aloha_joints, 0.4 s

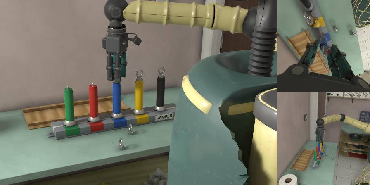R joints 103 24 87 90 102 93 -162, 774 27 204, 0 0 -100, -75 66 0, 38. Torso joints 554. Base. Camera -543 507 709, 85 -37 -38, -39 -92 2
[1.793, 0.414, 1.526, 1.575, 1.772, 1.615, -2.833, 0.34, 0.554, 0.000, 0.000, 0.000]

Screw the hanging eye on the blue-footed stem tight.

[1.791, 0.414, 1.526, 1.573, 1.772, 1.615, -2.863, 0.00, 0.554, 0.000, 0.000, 0.000]
